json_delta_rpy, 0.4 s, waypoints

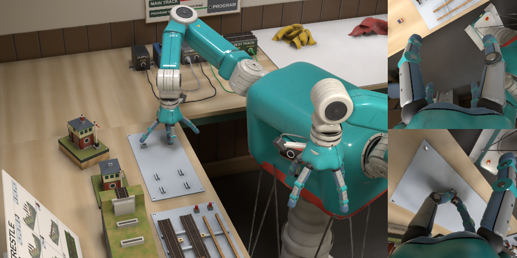R 300 -372 828, 0 0 -100, 35 94 0, 2, tips 0 -5 123, 91 0 112, 0 11 122, -92 0 112. L 412 325 1132, 0 0 -100, 0 -100 0, 126, tips 0 73 123, 73 0 123, 0 -73 123, -73 0 123. Base. Camera 1197 927 1919, -51 -66 -56, -80 60 1

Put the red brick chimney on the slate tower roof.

{"right": {"position": {"x": 25.4, "y": 9.3, "z": 41.5}, "rotation": {"roll": 0.0, "pitch": -0.1, "yaw": 0.0}, "grip": 0.00, "thumb": {"thumb_x": 0.0, "thumb_y": 9.5, "thumb_z": -5.9}, "index": {"index_x": -8.8, "index_y": 0.0, "index_z": 6.2}, "middle": {"middle_x": 0.0, "middle_y": -12.9, "middle_z": -7.2}, "ring": {"ring_x": 8.3, "ring_y": 0.0, "ring_z": 5.9}}, "left": {"position": {"x": 0.0, "y": 0.2, "z": 0.0}}}
